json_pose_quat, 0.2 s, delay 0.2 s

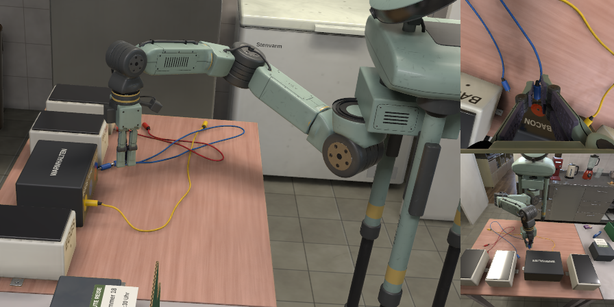R 763 21 73, 0 0 -100, -42 91 0, 12. Base. Camera 554 1447 857, -2 -88 -47, -100 -2 8
{"arm": {"position": [0.763, 0.021, 0.073], "rotation": [0.002, -0.218, 0.976, -0.001], "gripper": 0.012}, "base": [0.000, 0.000, 0.000]}

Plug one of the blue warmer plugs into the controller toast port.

{"arm": {"position": [0.761, 0.107, 0.067], "rotation": [0.000, -0.034, 0.999, -0.002], "gripper": 0.000}}
